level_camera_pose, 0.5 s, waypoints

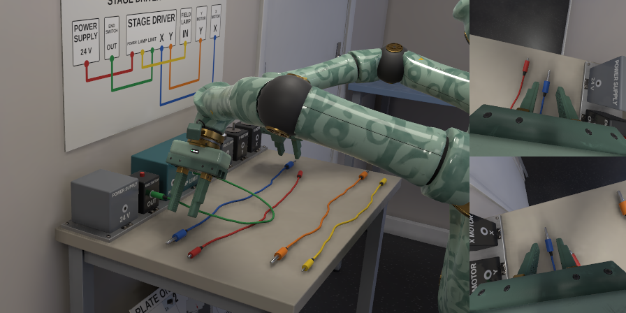R 167 495 1524, 25 86 44, 88 -1 -48, 35. L -69 480 1101, -24 87 -44, -87 0 49, 35. Base. Camera 541, 2 32 95, 100 -6 0
R542624631525586544588499452035 L483620525476587456413500549035 B500500500

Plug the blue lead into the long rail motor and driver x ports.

R542631631524586545589500454035 L482631524476587456413500549035
